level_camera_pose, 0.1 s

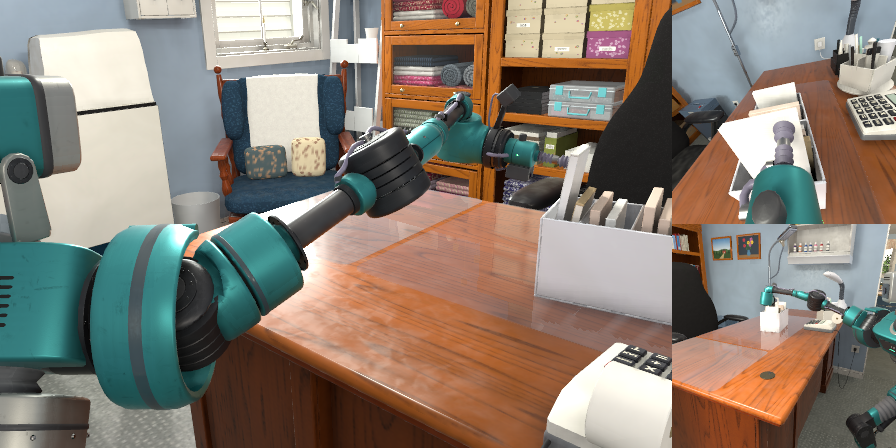R 349 209 849, 83 12 -55, -55 -2 -83, 0. Camera 427, -1 33 94, 100 4 0
R587552462583512445445498417000

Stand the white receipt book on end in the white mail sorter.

R587560462583514445445498416000
